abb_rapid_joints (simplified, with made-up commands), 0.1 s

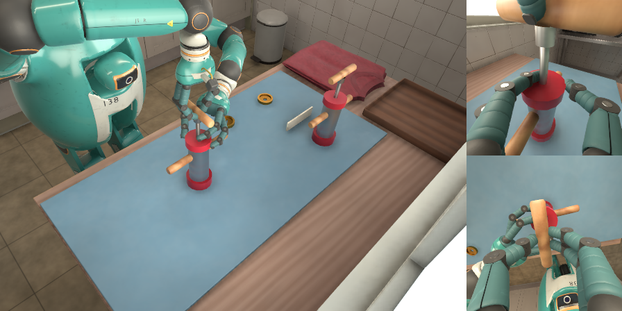R joints 132 41 -101 82 127 -84 170, 467 -35 1131, 0 -2 -100, -35 -94 2, 13, tips 0 -17 144, 12 13 145, -12 14 146. L joints 51 48 -41 114 -90 30 -115, 466 -33 1039, 27 -94 -21, -96 -27 -1, 45, tips 0 37 144, 12 -8 148, -12 -41 146. Torso joints 477. Base. Camera 893 -536 1683, -36 57 -73, 82 57 4
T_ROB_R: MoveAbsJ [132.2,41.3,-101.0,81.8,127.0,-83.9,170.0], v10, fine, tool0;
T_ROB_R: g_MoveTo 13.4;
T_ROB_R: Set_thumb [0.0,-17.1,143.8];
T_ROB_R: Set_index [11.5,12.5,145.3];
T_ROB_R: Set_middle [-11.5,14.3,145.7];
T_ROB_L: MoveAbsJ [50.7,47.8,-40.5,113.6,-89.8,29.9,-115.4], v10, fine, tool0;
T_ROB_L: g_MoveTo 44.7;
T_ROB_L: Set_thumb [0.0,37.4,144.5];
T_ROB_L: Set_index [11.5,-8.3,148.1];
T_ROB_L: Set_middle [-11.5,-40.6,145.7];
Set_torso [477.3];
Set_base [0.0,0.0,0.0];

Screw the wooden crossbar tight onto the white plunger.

T_ROB_R: MoveAbsJ [132.2,41.2,-100.9,81.5,127.2,-83.9,170.3], v20, fine, tool0;
T_ROB_R: g_MoveTo 0.4;
T_ROB_R: Set_thumb [0.0,12.8,127.4];
T_ROB_R: Set_index [11.5,-9.8,134.6];
T_ROB_R: Set_middle [-11.5,-11.1,134.0];
T_ROB_L: MoveAbsJ [49.9,47.4,-40.4,113.5,-89.9,29.0,-115.9], v40, fine, tool0;
T_ROB_L: g_MoveTo 43.8;
T_ROB_L: Set_thumb [0.0,38.9,144.5];
T_ROB_L: Set_index [11.5,-9.8,148.1];
Set_base [-0.2,0.0,0.0];
